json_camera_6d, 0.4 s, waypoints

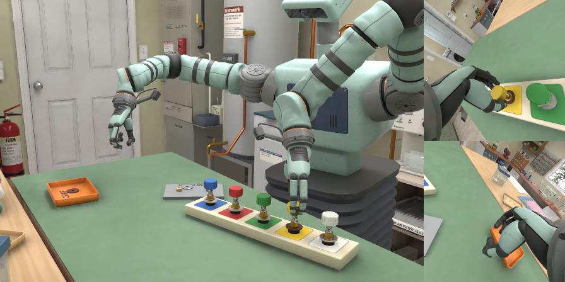R -232 19 1126, 16 98 15, -43 21 -88, 14, tips 14 20 90, 14 58 92, 6 36 62. L 164 126 840, 1 97 24, 0 -24 97, 33, tips 12 -16 104, 21 -62 106, 5 -62 105. Base. Camera 1263, 0 -97 -23
{"right": {"position": [-0.232, 0.019, 1.126], "rotation": [0.888, -0.076, -0.453, -0.430, 0.207, -0.879], "gripper": 0.014, "thumb": [0.014, 0.020, 0.090], "index": [0.014, 0.058, 0.092], "middle": [0.006, 0.036, 0.062]}, "left": {"position": [0.164, 0.126, 0.840], "rotation": [-1.000, 0.010, 0.001, -0.001, -0.240, 0.971], "gripper": 0.033, "thumb": [0.012, -0.016, 0.104], "index": [0.021, -0.062, 0.106], "middle": [0.005, -0.062, 0.105]}, "base": [0.000, 0.000, 0.000]}

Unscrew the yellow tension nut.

{"right": {"position": [-0.232, 0.020, 1.124], "rotation": [0.888, -0.075, -0.453, -0.430, 0.208, -0.878], "gripper": 0.015, "thumb": [0.014, 0.019, 0.091], "index": [0.014, 0.058, 0.092], "middle": [0.006, 0.037, 0.062]}, "left": {"position": [0.165, 0.126, 0.837], "rotation": [-0.692, -0.170, 0.702, 0.722, -0.165, 0.672], "gripper": 0.033, "thumb": [0.013, -0.016, 0.104], "index": [0.021, -0.062, 0.106], "middle": [0.005, -0.062, 0.105]}, "base": [0.000, 0.000, 0.000]}
